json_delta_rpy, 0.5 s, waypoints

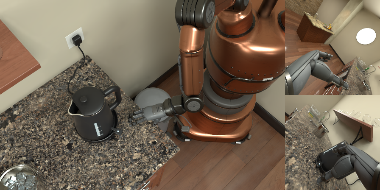R 464 -476 142, 8 -40 -91, 18 -90 40, 81, tips 13 -10 103, 17 89 104, 3 90 105, -11 90 103. L 499 77 391, 21 -98 -6, -94 -22 25, 81, tips 13 10 103, 18 -89 104, 3 -89 105, -11 -90 102. Camera 881 -470 1171, -46 -1 -89, -5 100 1

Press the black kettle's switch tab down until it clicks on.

{"done": true}
